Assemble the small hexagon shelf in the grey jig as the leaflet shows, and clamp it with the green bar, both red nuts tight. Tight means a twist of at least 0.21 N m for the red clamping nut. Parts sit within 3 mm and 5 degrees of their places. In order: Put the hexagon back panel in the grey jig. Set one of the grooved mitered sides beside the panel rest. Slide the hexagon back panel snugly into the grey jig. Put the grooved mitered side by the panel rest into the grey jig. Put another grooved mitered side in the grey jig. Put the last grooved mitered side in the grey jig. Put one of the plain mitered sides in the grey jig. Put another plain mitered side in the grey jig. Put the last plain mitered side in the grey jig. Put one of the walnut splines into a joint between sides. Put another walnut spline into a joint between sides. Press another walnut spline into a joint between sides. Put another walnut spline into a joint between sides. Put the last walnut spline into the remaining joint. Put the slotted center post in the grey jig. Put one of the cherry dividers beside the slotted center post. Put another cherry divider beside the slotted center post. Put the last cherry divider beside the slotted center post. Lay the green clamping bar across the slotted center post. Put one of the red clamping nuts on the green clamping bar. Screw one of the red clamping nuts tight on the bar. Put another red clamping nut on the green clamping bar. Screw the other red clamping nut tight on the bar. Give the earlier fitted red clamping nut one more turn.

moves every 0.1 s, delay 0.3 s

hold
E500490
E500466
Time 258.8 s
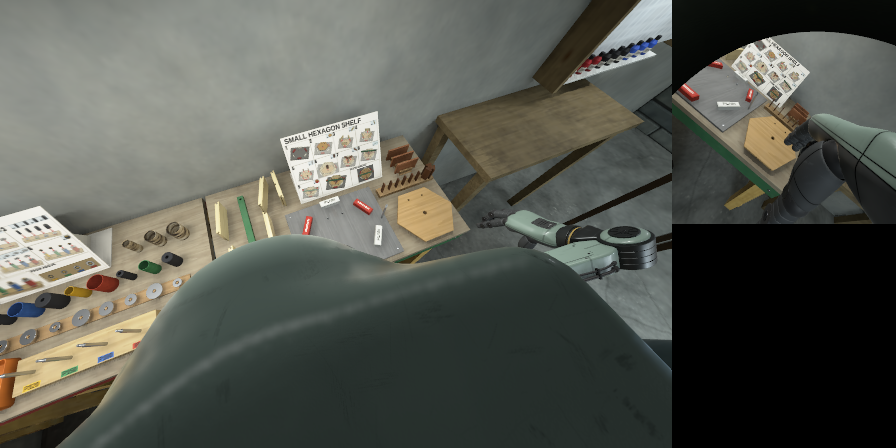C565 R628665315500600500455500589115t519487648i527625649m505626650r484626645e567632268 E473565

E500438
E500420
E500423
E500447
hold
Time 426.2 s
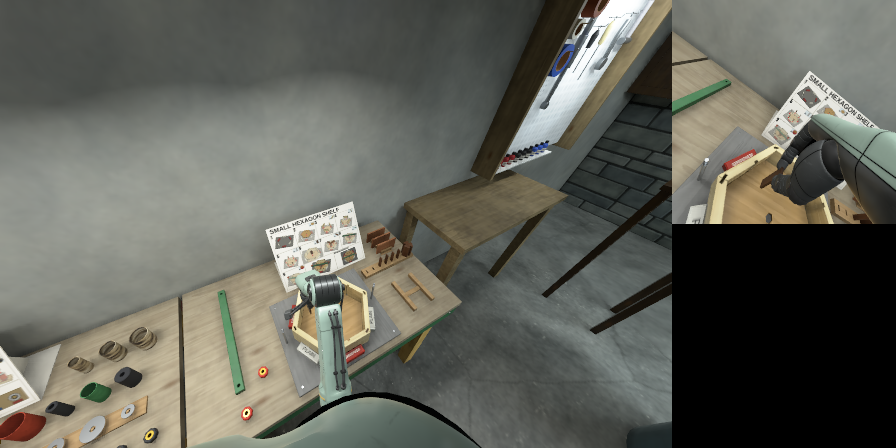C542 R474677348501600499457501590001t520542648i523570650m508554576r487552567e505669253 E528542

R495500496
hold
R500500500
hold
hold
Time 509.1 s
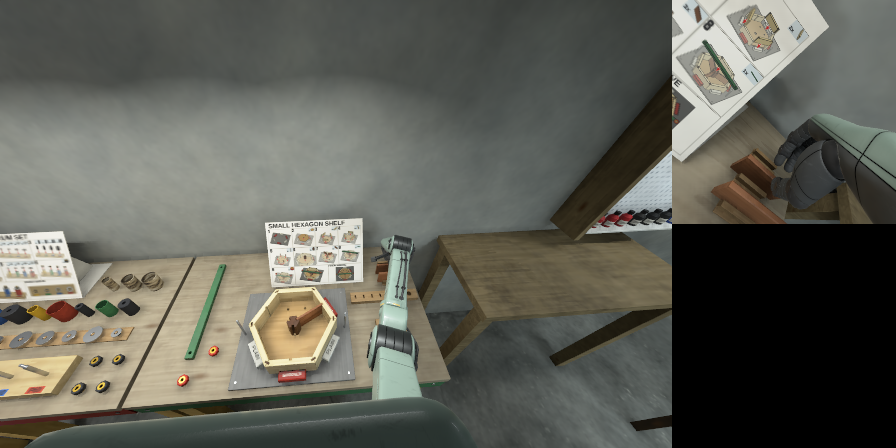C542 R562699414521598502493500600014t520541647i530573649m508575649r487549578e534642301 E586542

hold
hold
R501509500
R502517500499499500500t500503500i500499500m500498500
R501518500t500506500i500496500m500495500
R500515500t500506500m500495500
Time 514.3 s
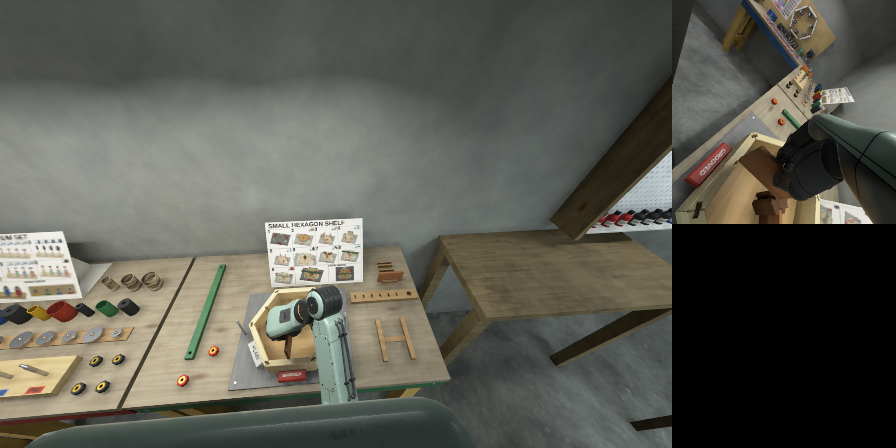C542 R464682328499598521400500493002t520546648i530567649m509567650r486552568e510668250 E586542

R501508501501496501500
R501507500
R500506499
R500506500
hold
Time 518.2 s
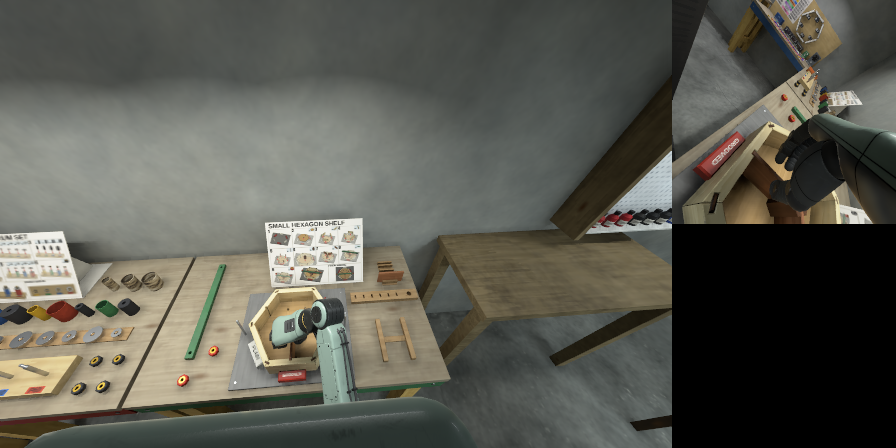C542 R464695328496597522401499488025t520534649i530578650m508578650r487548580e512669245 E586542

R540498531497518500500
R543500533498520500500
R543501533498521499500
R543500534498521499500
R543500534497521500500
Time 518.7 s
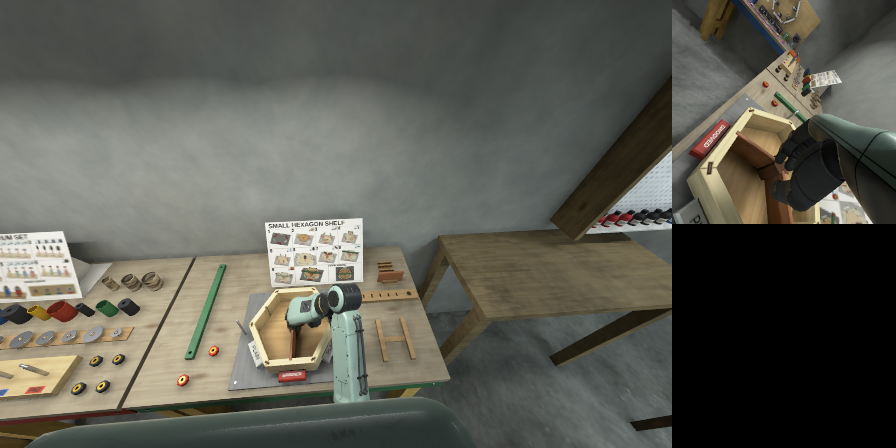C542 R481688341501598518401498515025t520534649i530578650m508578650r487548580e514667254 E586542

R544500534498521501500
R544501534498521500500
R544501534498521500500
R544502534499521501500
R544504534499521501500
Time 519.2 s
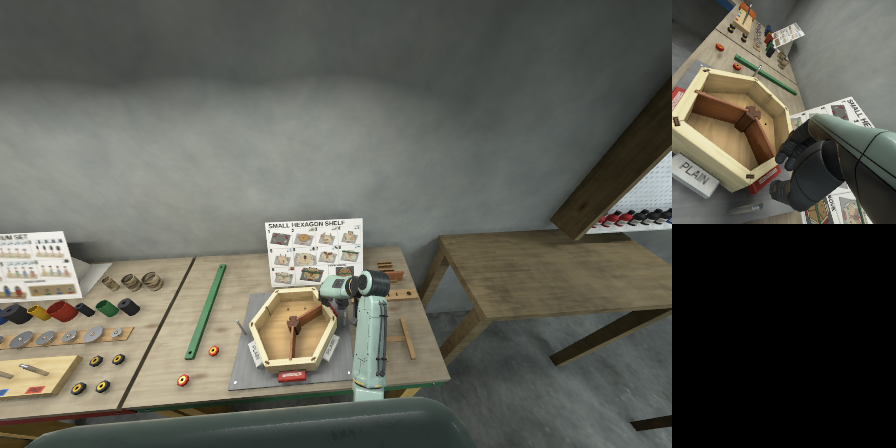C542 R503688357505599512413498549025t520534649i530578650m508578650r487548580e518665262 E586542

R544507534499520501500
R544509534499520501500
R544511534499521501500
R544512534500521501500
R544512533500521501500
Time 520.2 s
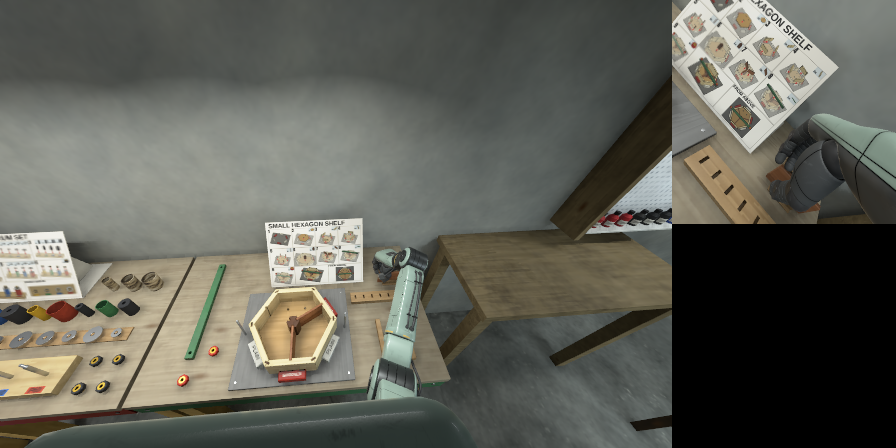C542 R552696394501600500474501597025t520534649i530578650m508578650r487548580e534652287 E586542

R505502504t500501500i500500501m500499500r499500500
R501502501501501499500i500501500
Rt501506499i500498500m500496499r500500498
Rt500499500i500498500m500499500r501500500
Rt500502500i500498500m500499500
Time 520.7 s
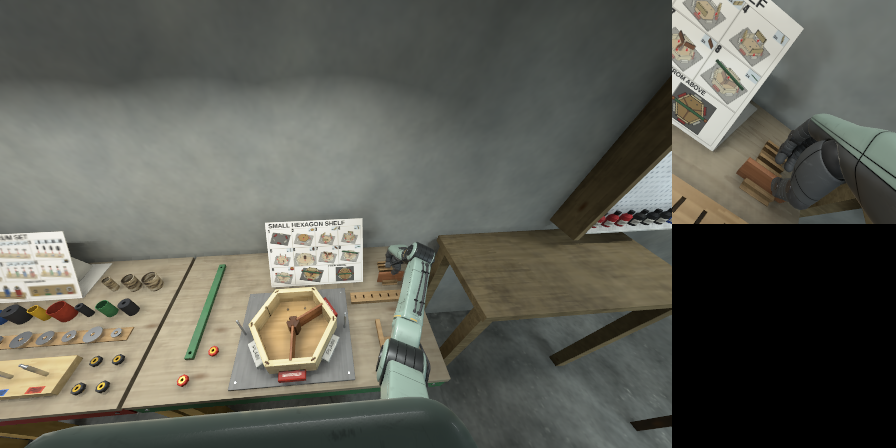C542 R564699403500600499492501600019t520539648i530577649m508576649r487548579e539646294 E586542

Rt499496501m500502501
hold
hold
R500508500
R500516500500500501500t500501500m500498500
R500518500t500505500i500496500m500495500
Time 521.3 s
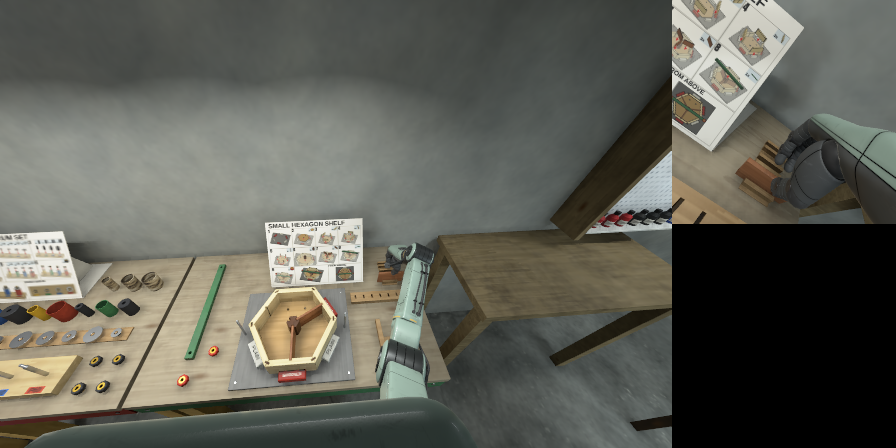C542 R564699403501600500493500600020t519537648i530576650m508576650r487548579e538646293 E586542

R501515500m500495500
R500509499t500504500i500496500m500495500
R500503499t500504500i500496500m500495500
Rt500504500i500496500m500495500
Rt500504500i500496500m500495500
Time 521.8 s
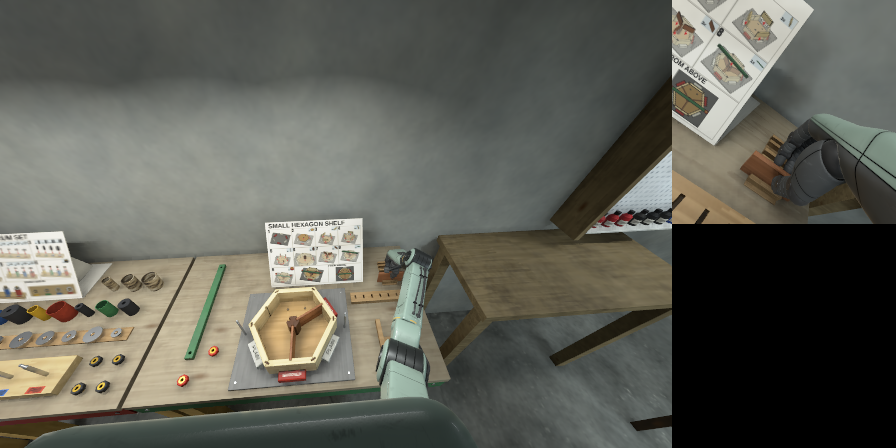C542 R564707403499600500493500600011t520542649i530572650m508571650r487548579e539646293 E586542

Rt500499500i500496500m500500499
Ri500496500m500500499
Rt500507498i500498499m500495498
Rt502522493i499493497m499489496r499501498
R500499500t504533487i497488495m499484493r500500496
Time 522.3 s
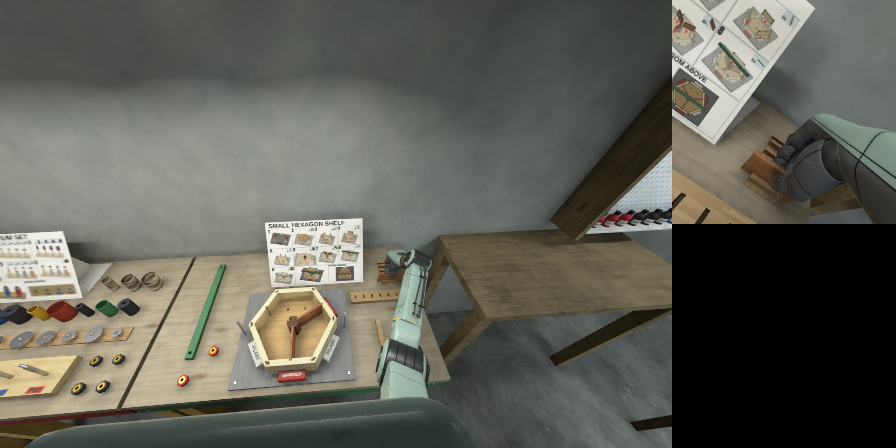C542 R564707403500600500493500600006t520542649i531568650m508568650r487548579e539646293 E586542

R500497500t504535484i497485493m498483491
R500492500t504534484i497484493m498482490r500500497
R500481499r500500497
R498471497r500500497
R494465492500503500500r500500497
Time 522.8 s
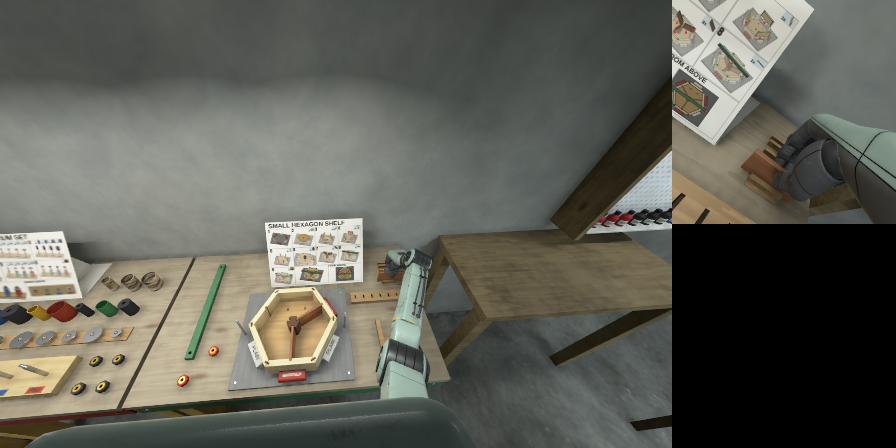C542 R564706403500600500493500600002t520546648i531567649m509566650r487548575e539646293 E586542

R490462486500505500500r500501497
R486464479499507500500
R482468474499509500500m495482490r500501497
R480471471499510500500
R478474468499511500500
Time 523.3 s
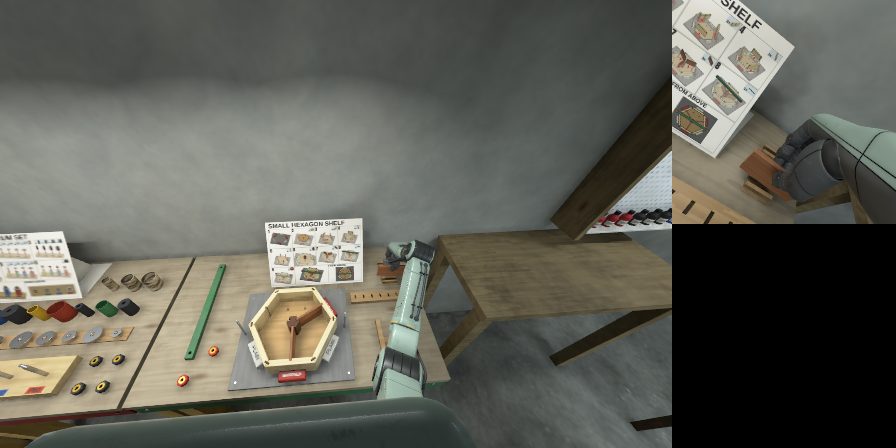C542 R560687397500600501500499600001t521546648i532567649m512566650r487549571e535651288 E586542

R474477463499513501500i496485494m494481490r499502499
R472482459499514501500
R470490456498515500500
R470496457498515500500
R473500462498514500500
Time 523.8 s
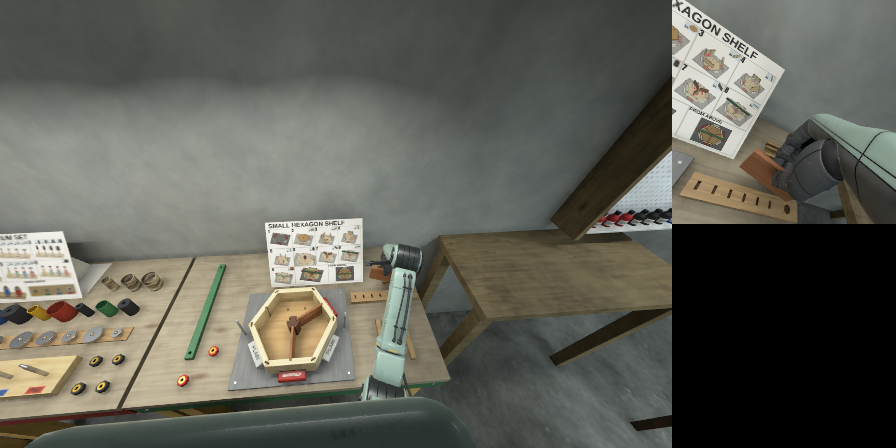C542 R548674380500600502521498598001t521546648i532567649m512566650r486551568e527658278 E586542

R479501470498511500500
R488501482499507500500
R494500492
hold
hold
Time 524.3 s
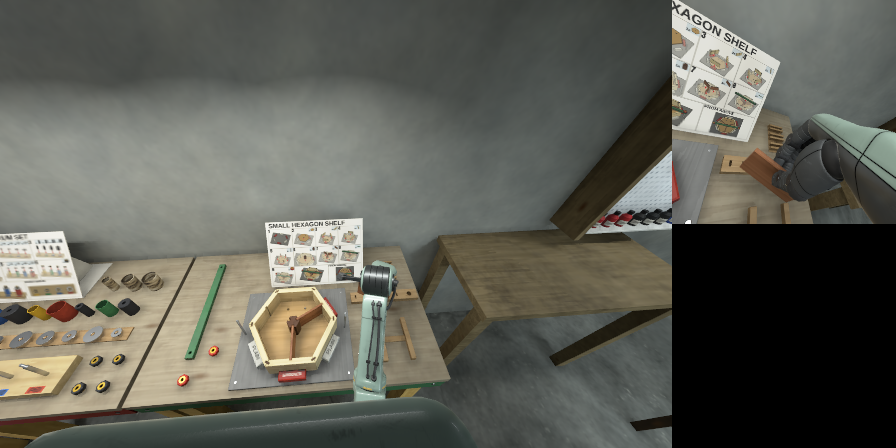C542 R535672360501600501545499589001t521546648i532567650m512566650r486552568e517666261 E586542

hold
R500500500
Rt503533485m495480489r500500499 B498500500
B493500500
B484500500
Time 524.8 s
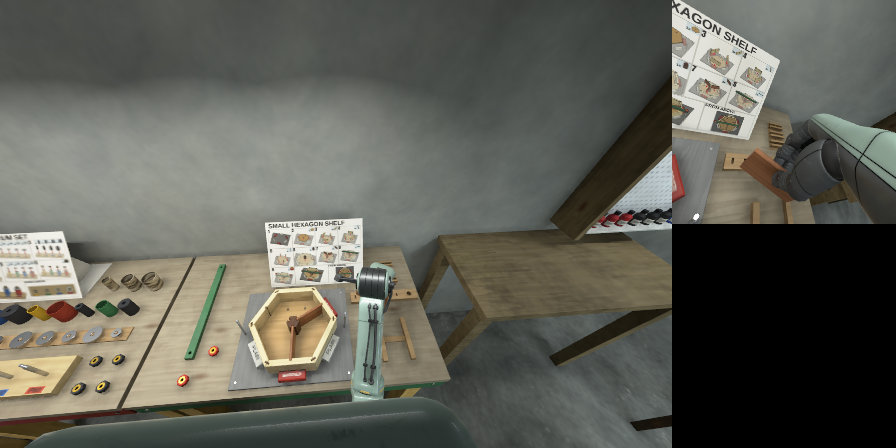C542 R534672359500600500545500589001t521546648i532567650m512566650r486552568e517666260 E586542

Rm500482490 B475500501
B467500501
B459500501
B453500501
B448500501
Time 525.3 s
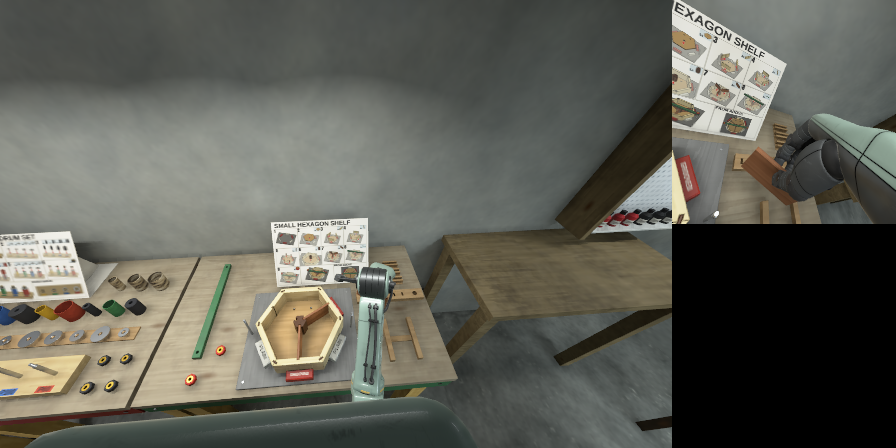C542 R534673359500600500545500589001t523545649i532567650m512565650r486552567e516666261 E586542

B444500502
B442500502
B441500502
B440500502
B441500502
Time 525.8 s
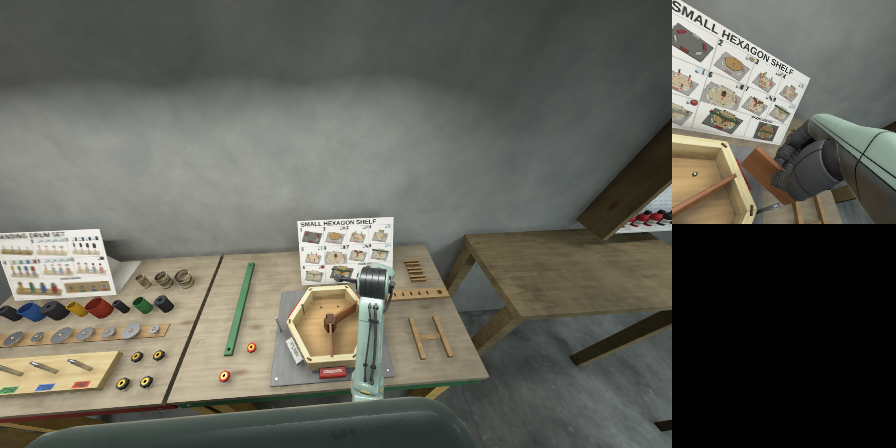C542 R534673359500600500545500589001t523545649i532567650m511565650r486552567e517666261 E586542

B445500502
B450500502
Rt500533484m495482489 B455500502
B461500501
B468500501
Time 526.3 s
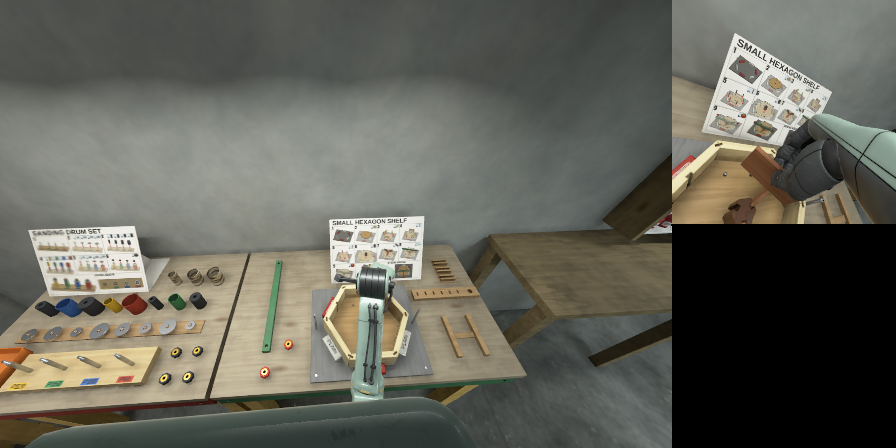C542 R534672359501600500545500589001t523545649i532567650m511565650r486552567e518666261 E586542

B477500501
B486500500
hold
hold
hold
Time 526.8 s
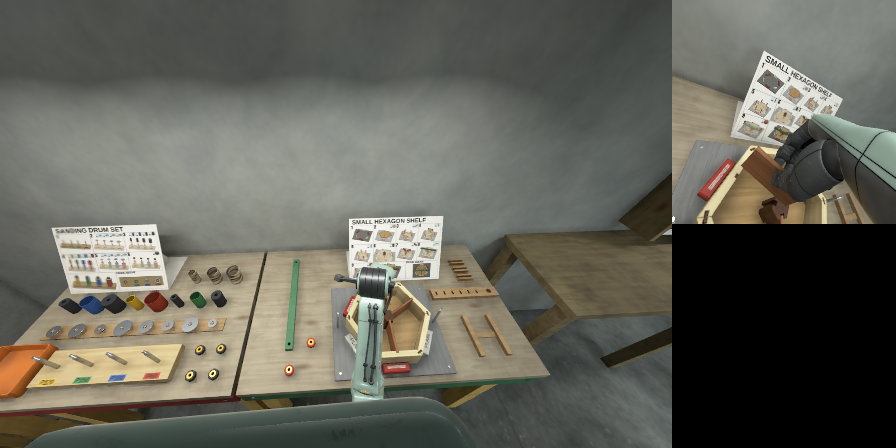C542 R534672359501600500545499589001t522546648i531567650m508565649r486552567e519666261 E586542

Rt500533485m498483490
hold
hold
hold
hold
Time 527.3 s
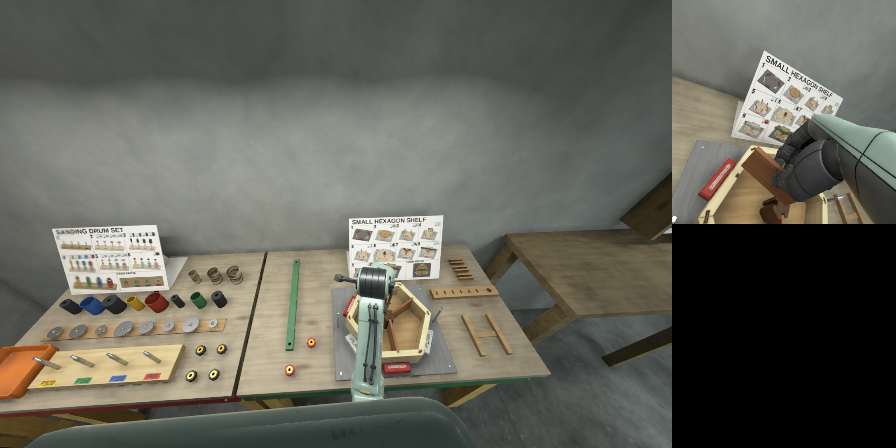C542 R534673359500600500545500589001t522545648i531567650m510565649r486552567e517666261 E586542

R503501500
R504504500
R505511500
R505516500500501501500
R504518500
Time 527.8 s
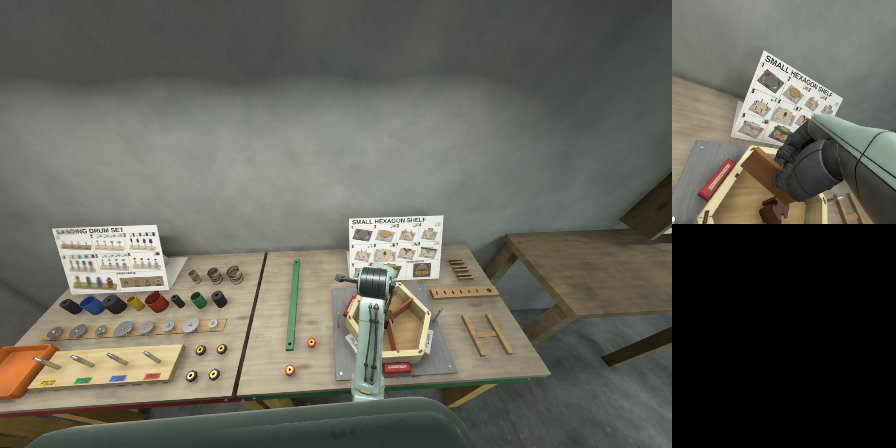C542 R535673359500600500545500589001t522545648i531567650m511565649r486552567e517666260 E586542

R501518500500500500500t499533485i496485494m496482489
R500513499
R500506500
R500502500i498484493m501483491
hold
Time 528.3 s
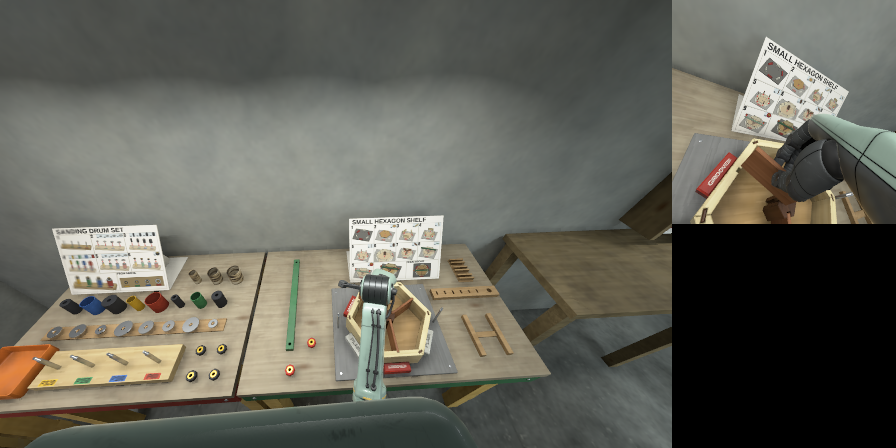C542 R536682359500600500545501589001t521546648i531567650m507565649r486552567e517667257 E586542

hold
Ri496486494m495482490
hold
hold
R500502500501497499500
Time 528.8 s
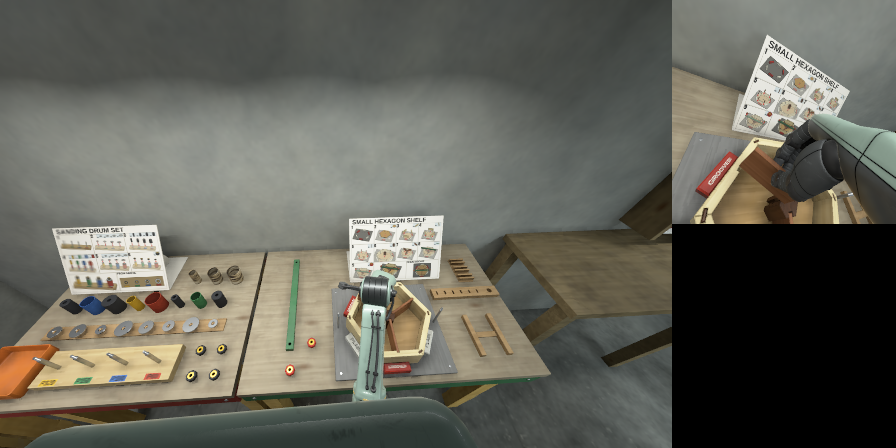C542 R536683359500600500545500589001t522545649i532567649m512565650r486552567e517667255 E586542

R500505500501494498500
R500507499501494498500
R500507500501496499500
R500507500
R500507500500499500500
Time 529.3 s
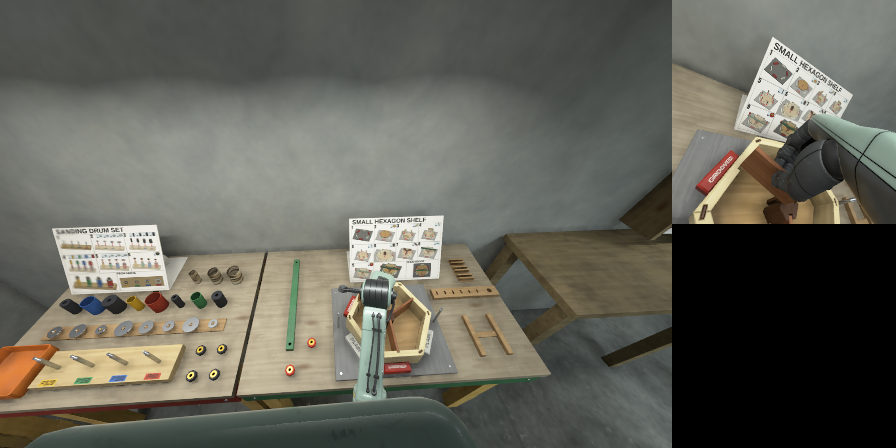C542 R536685359502600501539498592001t522545649i531567650m512565649r486552567e517667253 E586542

hold
Rt498533485m495481489
hold
hold
Rm499482489
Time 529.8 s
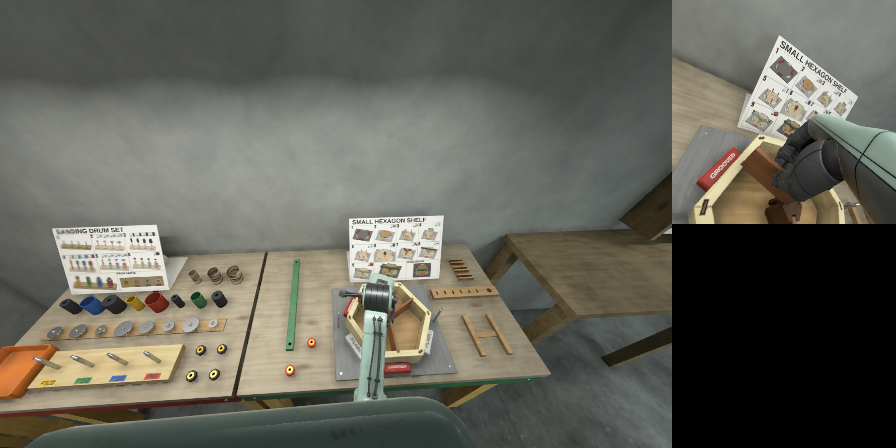C542 R536687359502600501537498593001t522545648i530567650m510565650r486552567e517668252 E586542

R500503500
R500510500
R500517499m502483491
R500521499
R500522500
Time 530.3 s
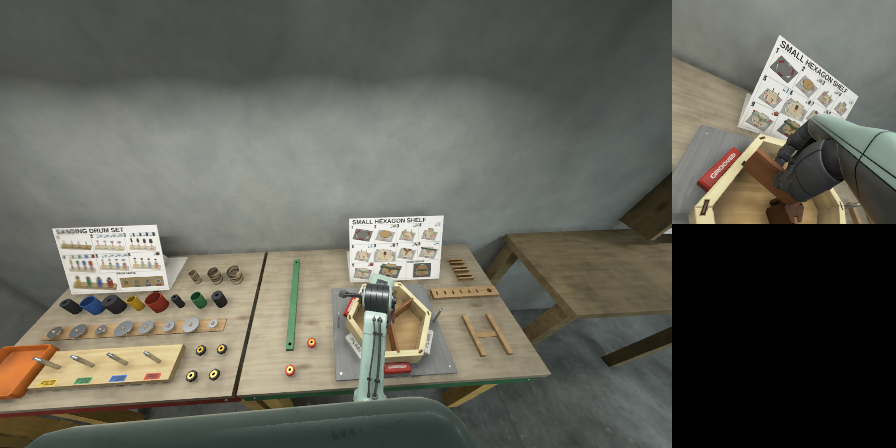C542 R536688359502600502537498593001t519545648i530567650m505565649r486552567e517668252 E586542

R500521500
R501518499
R501514499
R500510499
R500505500t499533486i498485494
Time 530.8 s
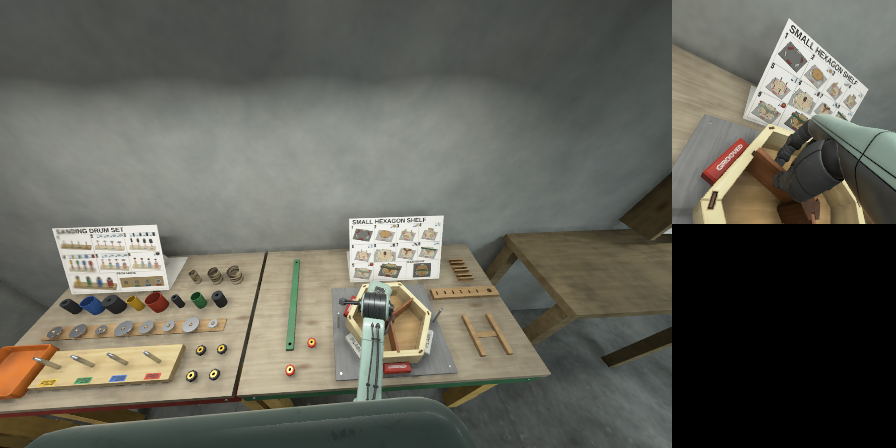C542 R536701359502600501537498593001t519545648i530567650m502564649r486552567e516669247 E586542

hold
hold
R500500500
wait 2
Rt499533485m505483490
R500500500
hold
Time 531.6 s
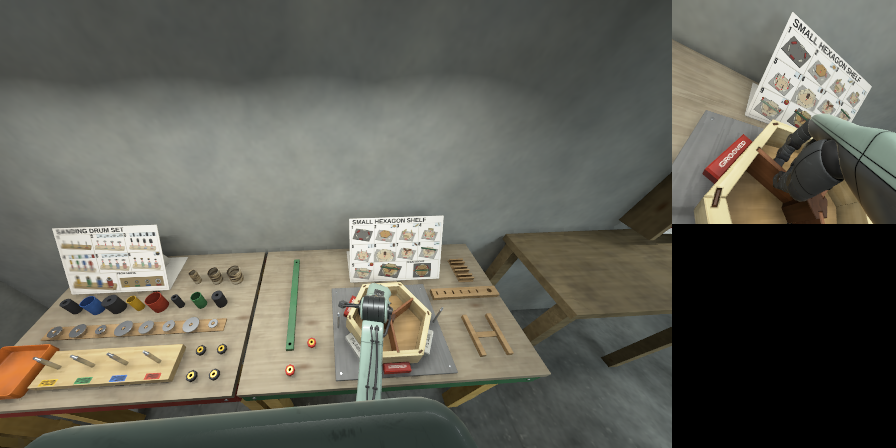C542 R536703359502600502537498593001t519545649i531567650m502564649r486552567e516669247 E586542

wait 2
Rt498528488i497487495
Rt499512496i499494498m503493497
Rt500499500i500501500m500501500
hold
Ri500501500m499501500
Rt499500500i500501500m499500500
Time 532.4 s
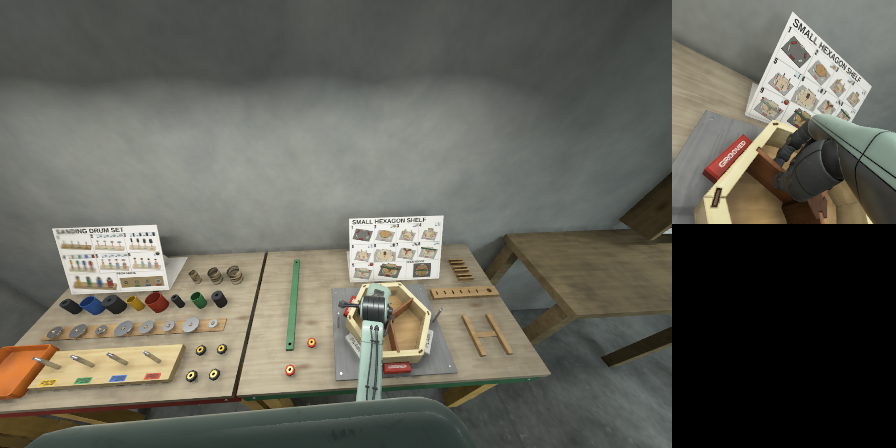C542 R536703359502600502537498593003t519544649i531567650m504565650r486552567e516669247 E586542

Rt500498500i500502500m500502500r500499501
Rt500494500i500506500m500507500r500499504
Rt500492499i500507500m503511500r500499506
Rt500495499i500505500m504508500r500499506
Rt500498500m503503500r500499507
Rm503500500r501499506
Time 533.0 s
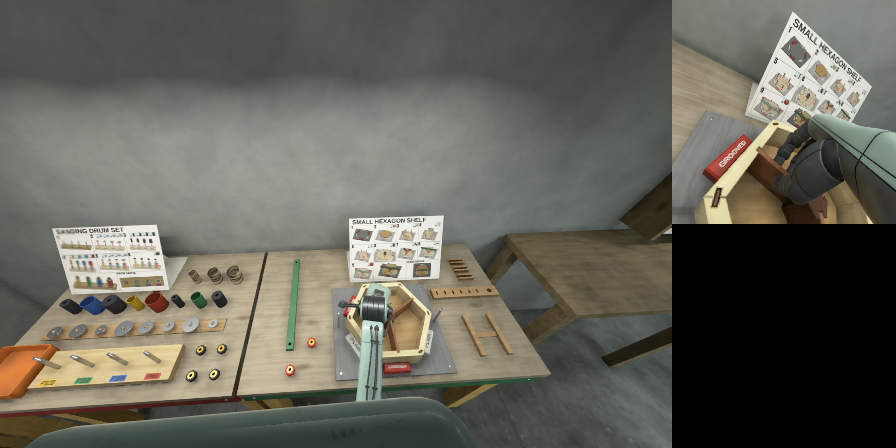C542 R536703359502600501537498593013t519539649i531572650m503570650r486551570e516669247 E586542

Rt501499500i500501500m502501500r501499505
R500498500t500496500i500505500m502505500
R500495499t500492500i500508500m501508500
R496486501500496500500t500490500i500511500m500510500
R489476503500491500500m500508500
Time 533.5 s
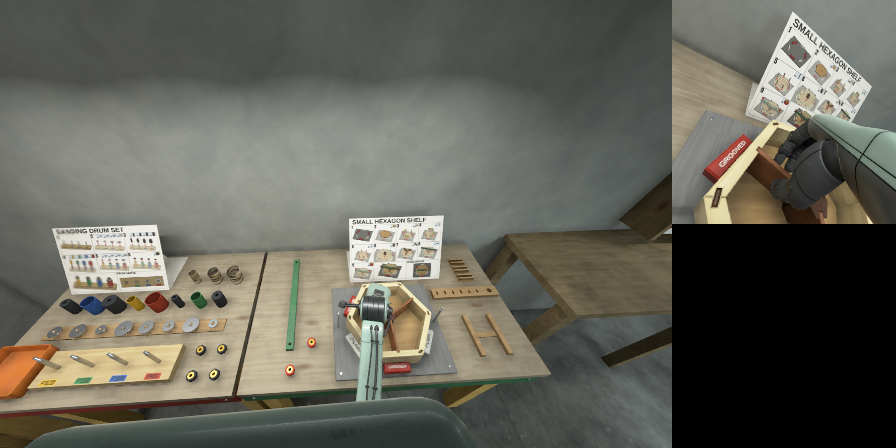C542 R536703359502600501537498593022t519535649i531576650m508577650r487549579e516669247 E586542

R479473506500485500500
R469477508500478500500t500498500
R464487509499474500500
R462497510499472501500
R462505510499472501500
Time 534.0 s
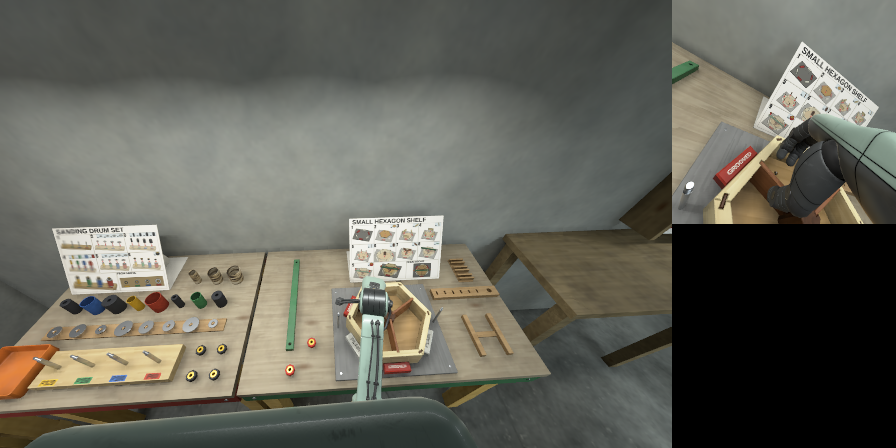C542 R527692362502600502515497599044t519525649i531588650m508588650r487549579e516668251 E586542

R462508510500472501500
R461511510500472501500
R461513510500472501500
R461516510499472501500
R461517510499472501500
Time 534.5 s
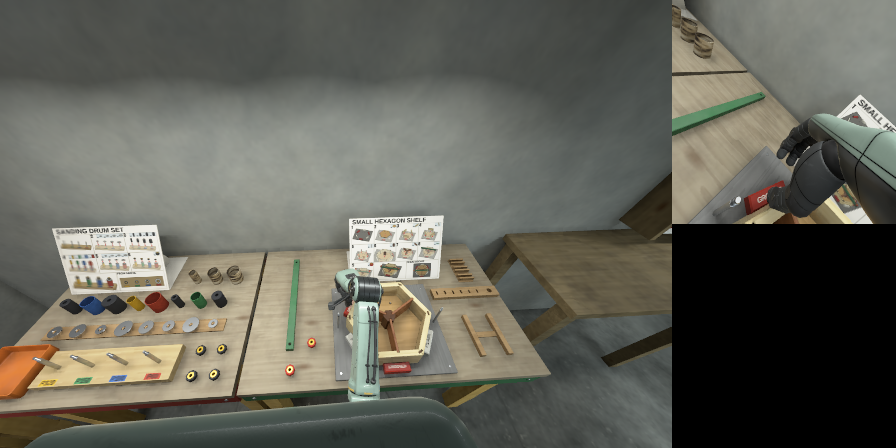C542 R508693367502600502468499595045t519524649i531588650m508588650r487549579e516667257 E586542

R461518510499472501500
R462518510500472501500
R461517510500472501500
R461517510500472501500
R463515509500473501500
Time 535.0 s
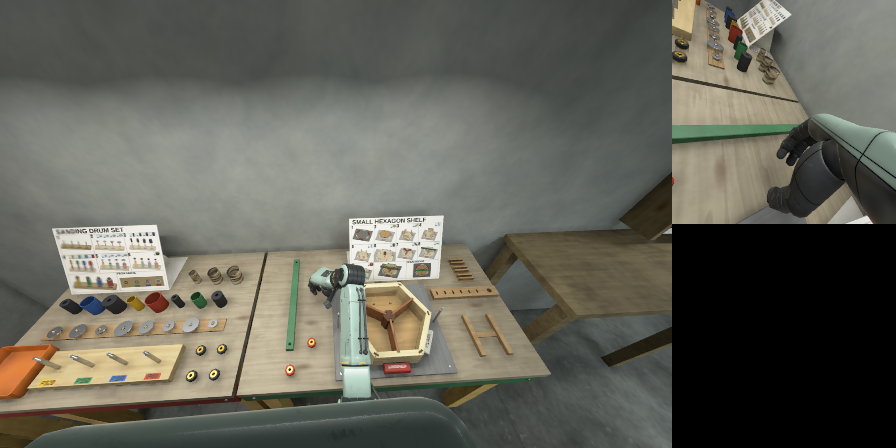C542 R484703373501600501420500560045t519524649i531588650m508588650r487549580e513661274 E586542

R465513509499475501500
R468510509499477500500
R471508507500479500500
R475506506500483501500t500502500i500498500m500498500
R483504504500488501500t501503500i499499500m500499500
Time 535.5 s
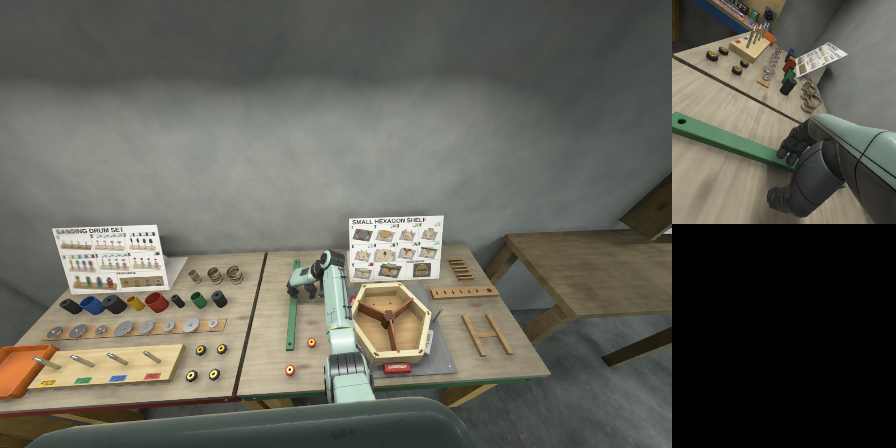C542 R464711378501600500401501514045t519524649i531588650m508588650r487549580e506649294 E586542

R491503502501493500500t501510498i499496499m500496499r500500498
R497502500t500501500i500499500m500499500r499500500
R499500500t500506499i500497500m500497500r500500499
Rt499496501i500500501m500500501r500500501
hold
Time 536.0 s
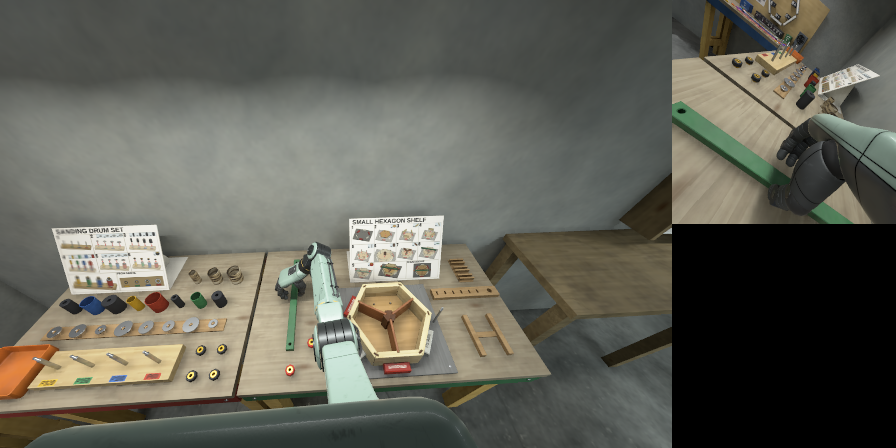C542 R456713380501600500400501494036t520530648i530586649m508586649r487549579e501640304 E586542

Rt500496501i500501500
hold
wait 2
R500501500
R500507500
R501513500499499501500t500503500i500499500m500498500
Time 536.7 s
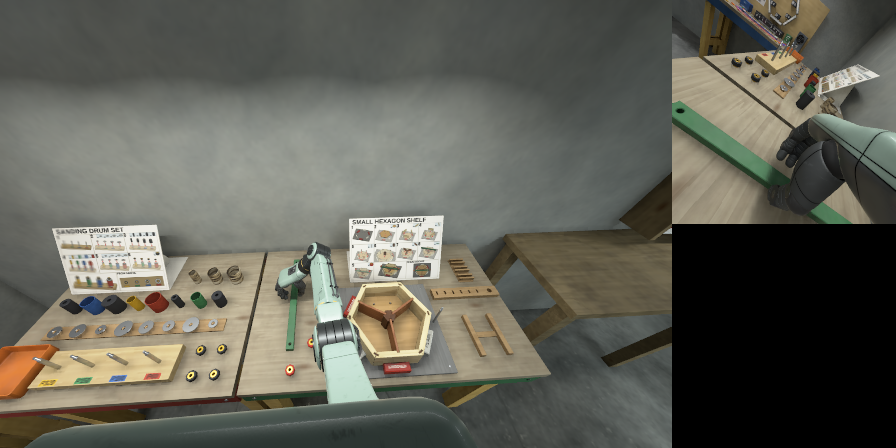C542 R456713380500600500400500494039t519527649i530585650m508585650r487549579e501640304 E586542

R501515500t500506500i500495500m500494500
R500513501t500510500i500492500m500491500
Rt500505500i500490500m500494500
R500501500t500505500i500495500m500494500
R500500500t500506498i500498499m500496498
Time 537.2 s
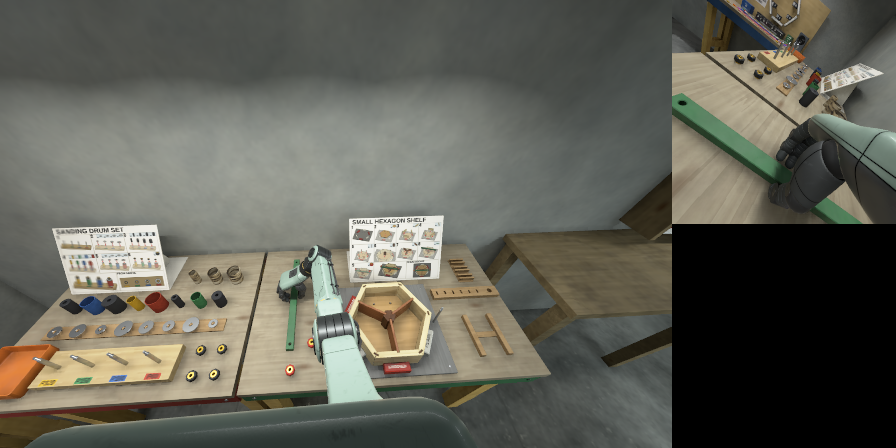C542 R456720380499600499400499493029t520532649i530581650m508580650r487549579e501636307 E586542

Rt502522493i499492497m499490496r500500497
Rt504534487i498485495m499485493
Rt504534487m499484493r500500496
R500499500t504534486i498483494m499482492r500500497
R500496500r500500497
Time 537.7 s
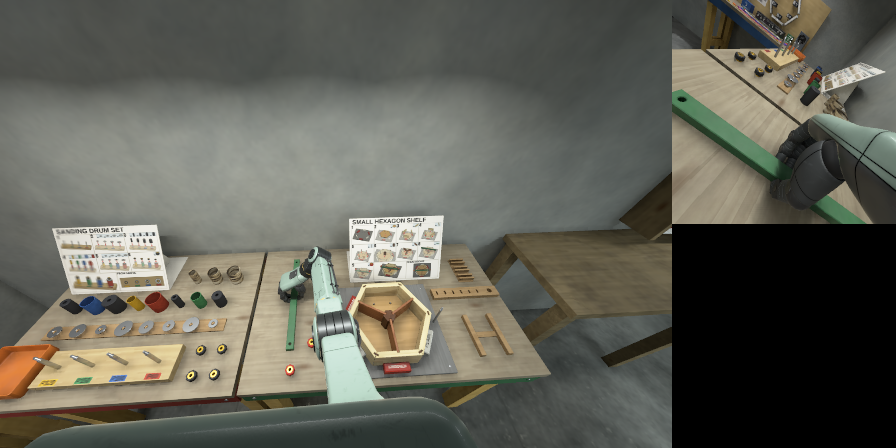C542 R456720380499600499400499493023t520536648i531578650m508577650r487549578e501636308 E586542

R501492500500501500500t503533488i498483495r500500497
R504483499500502500500t503531488i497484495m499483493r500501497
R508475497500504500500
R513472495500506500500t503528490i498486496m499485494r500501497
R519474493500509500500t503527491r500501497
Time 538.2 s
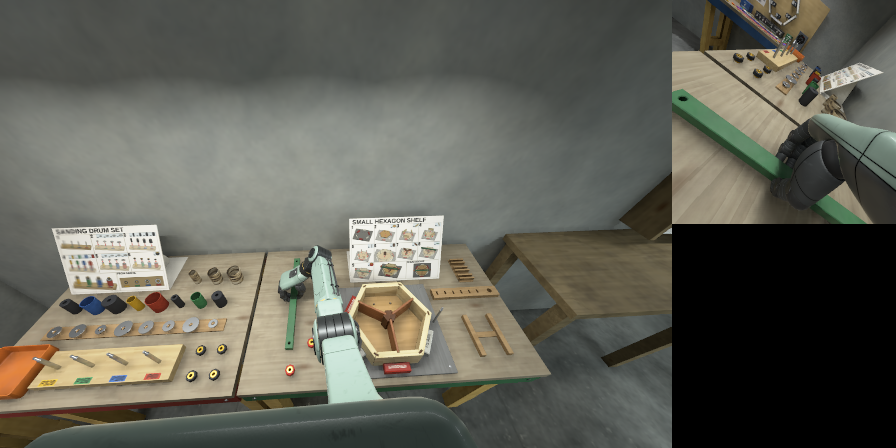C542 R457717380500600499400499494022t520537648i531577650m508577650r487549573e501637306 E586542

R523475492500511500500t503526491i499487496m500486494r500501497
R526475492499512500500t502525492m500487495
R530473491499514500500t502524492i498488496r500501498
R534471490500516499500
R538470488499518499500
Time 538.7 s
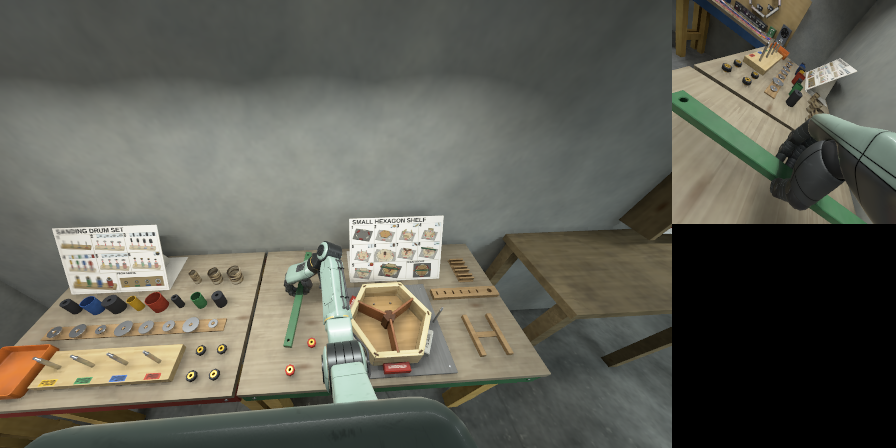C542 R466703377499600500401499510022t520536648i531577650m508577650r487551569e506648295 E586542

R544469486499521500500t502525492
R549470485499523500500t503526491i499487496m499486494
R552479485499524500500
R553490485499525499500
R553499484499525499500
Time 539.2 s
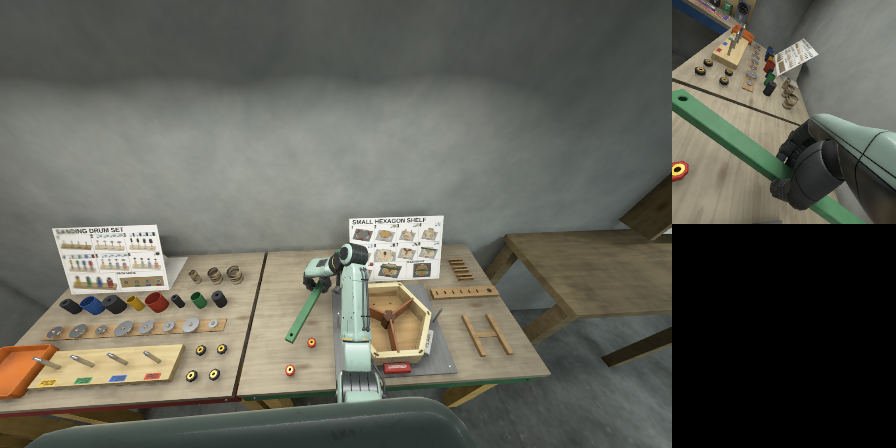C542 R490685370499600500412499548022t520536648i530577650m509577650r487551567e516658279 E586542

R553503484499526499500
R554505484500526499500
R554505484500525499500
R554504484499525499500
R553504484499525499500
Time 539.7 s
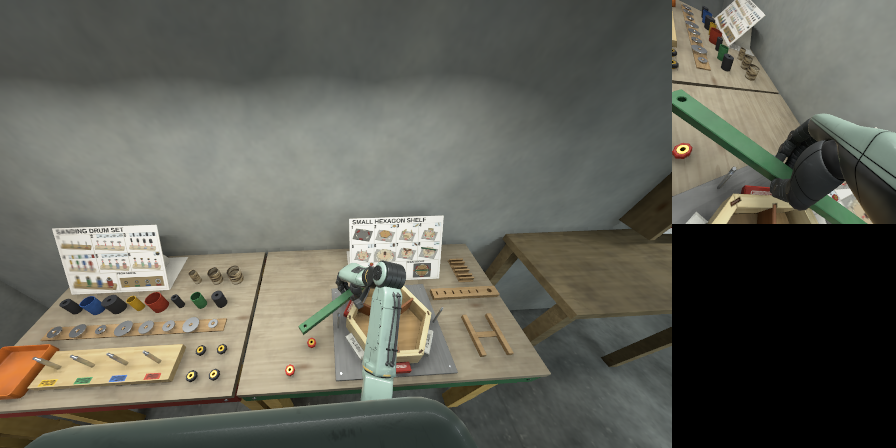C542 R517683362499600500441499581022t520536648i531577650m509577650r487551567e521664267 E586542

R549504486500524499500
R543503487500521499500
R530502491500514499500
R517502495499508499500
R508501499
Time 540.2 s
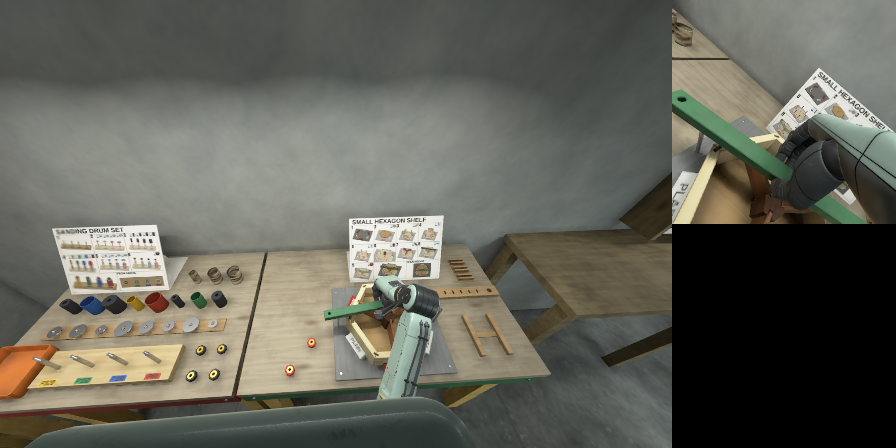C542 R545685353499600501484499599022t520536648i531577650m509577650r487551567e523667255 E586542

hold
hold
hold
hold
R499503500
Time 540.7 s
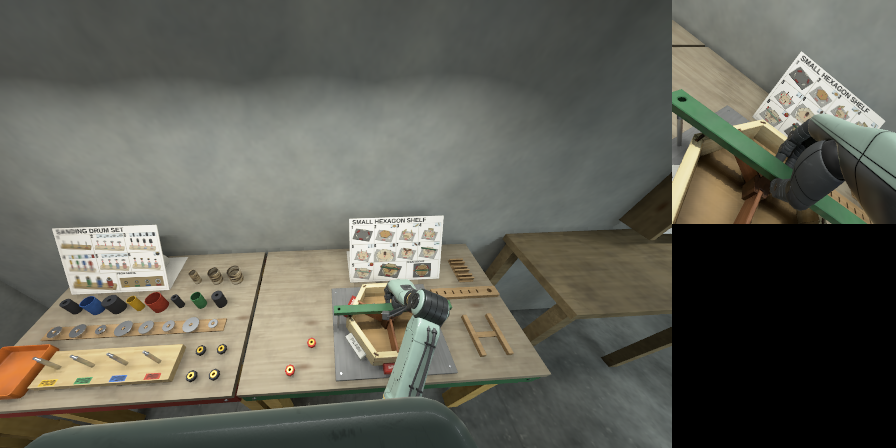C542 R552685351500600500495500600022t520536648i531577650m509577650r487551567e524667253 E586542

R499506500
R499507500
R500506500501500500500
R500506500
R500505500
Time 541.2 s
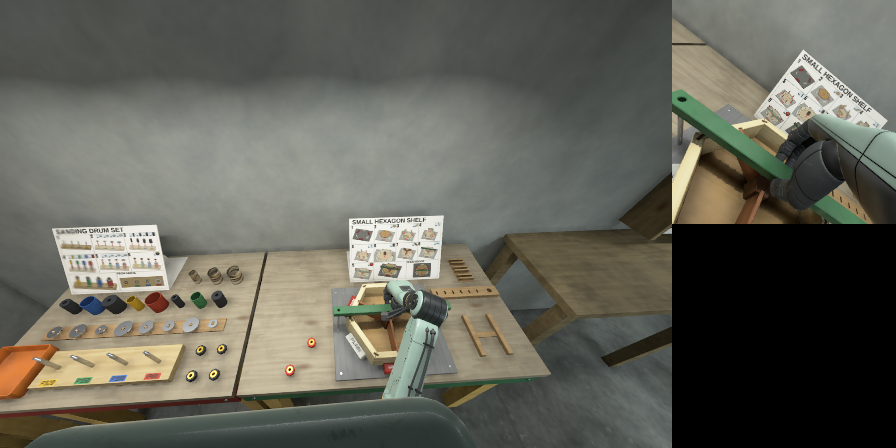C542 R551688351500600500494500600022t520536648i531577650m509577650r487551567e523667252 E586542

R500503500
hold
hold
hold
R500507499
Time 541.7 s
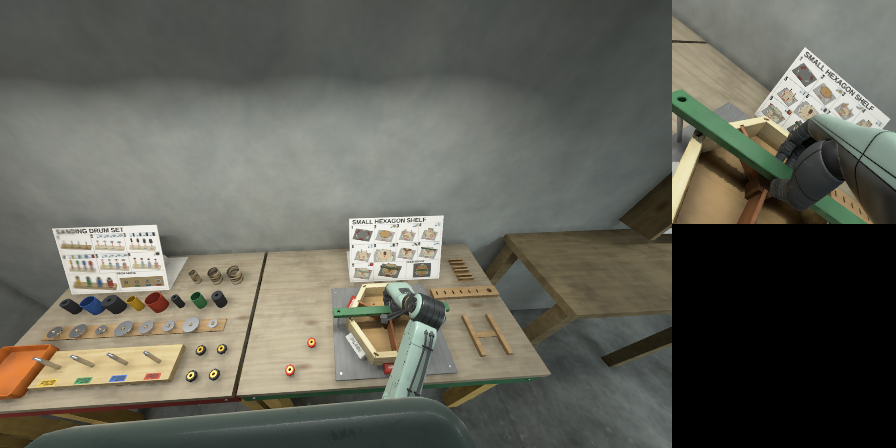C542 R551690351500600501494499600022t520536648i531577650m509577650r487551567e523668251 E586542

R500515500
R499516500
R499512500
R500506499
hold
R500500500
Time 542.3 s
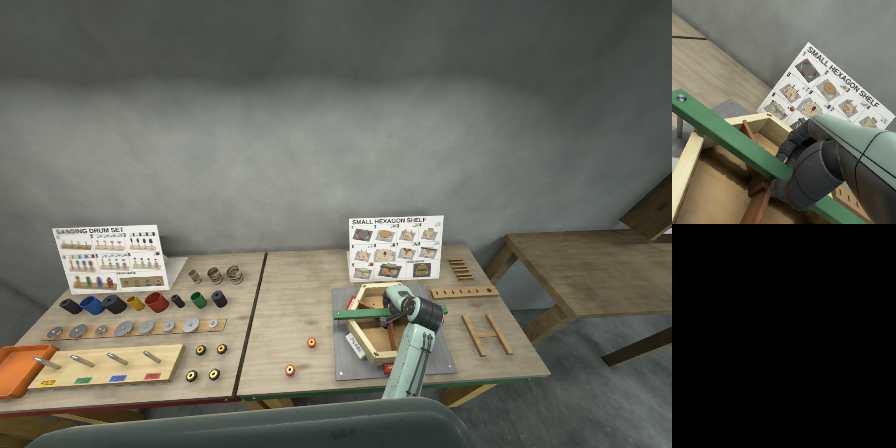C542 R551696351500600500494500600022t520536648i531577650m509577650r487551567e522668249 E586542

hold
R500500500t502520494i498490497m499490496
Rt501507498i499497499m500496499
Rt500499500i500501500m500501500
hold
Ri500501500m500501500
Rt500500499i500501500m500501500
Rt500498500i500503500m500503500
Rt500493500i500507500m500507500r500499504
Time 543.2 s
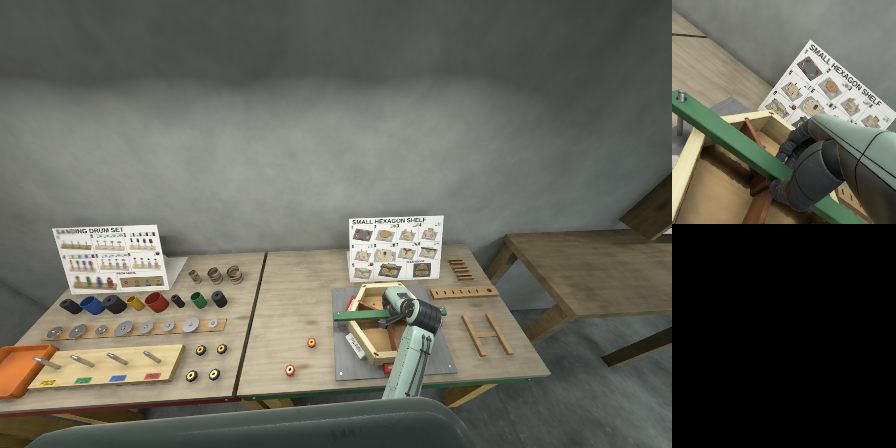C542 R551697351500600501494499600026t520534649i531579650m509579650r487551567e522668248 E586542

Rt500492500r500498506
Rt500495500i500504500r500499506
Rr500499507
Rr500499506
R500499500r500499505
R500491500r500499503
